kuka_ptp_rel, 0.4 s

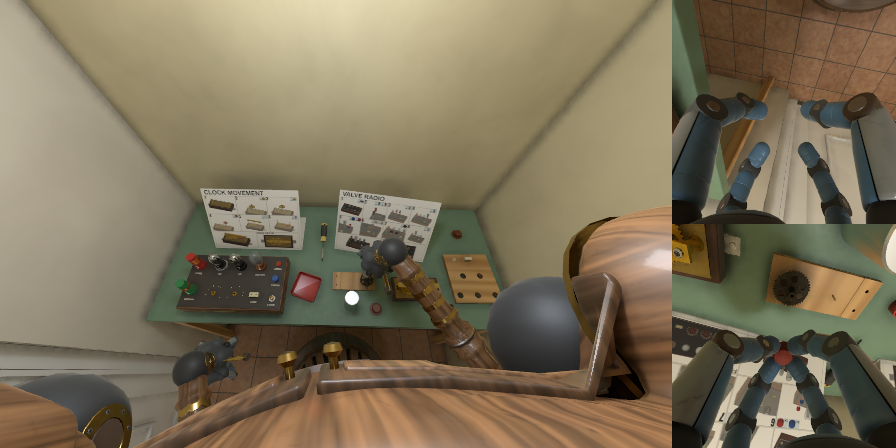R joints -53 -30 33 133 9 -91 -19, 431 -219 141, 30 2 -95, 65 73 22, 19, tips 0 -20 179, 19 0 178, 0 18 178, -19 0 179. L joints 4 -47 15 129 4 -72 28, 213 391 35, 15 16 -98, -72 -66 -22, 59, tips 0 40 179, 39 0 179, 0 -39 179, -39 0 179. Torso joints 560. Base. Camera 99 -14 991, 53 -10 -84, -19 -98 0

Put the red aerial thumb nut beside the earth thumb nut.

R: PTP_REL {A1 -3.22, A2 10.35, A3 -3.31, A4 -4.43, A5 -3.29, A6 -2.56, A7 4.46}
R: GRIP(3.6)
R: SET_index({index_x 1.0, index_y 0.6, index_z 0.9})
L: GRIP(59.9)
